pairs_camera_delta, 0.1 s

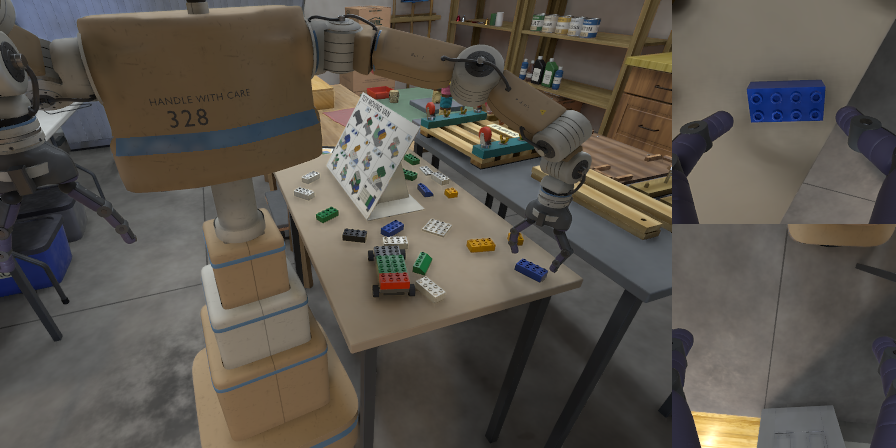R -366 33 518, 3 84 54, 92 -24 32, 126, tips 0 -74 146, 0 74 147. L 462 77 879, 2 84 54, 64 40 -65, 75, tips 0 46 146, 0 -45 147. Base. Camera 604, -3 -84 -54

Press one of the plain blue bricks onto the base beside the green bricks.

R: position x=+0 y=+0 z=+0 rotation rx=+0.0 ry=+0.0 rz=-0.1 index index_x=+0 index_y=+0 index_z=+0 | L: position x=+3 y=+7 z=+4 rotation rx=-0.2 ry=+0.5 rz=+0.0 grip=-1 thumb thumb_x=+0 thumb_y=+0 thumb_z=+0 index index_x=+0 index_y=+0 index_z=+0 | base forward=+0 left=+0 turn_left=+0.0
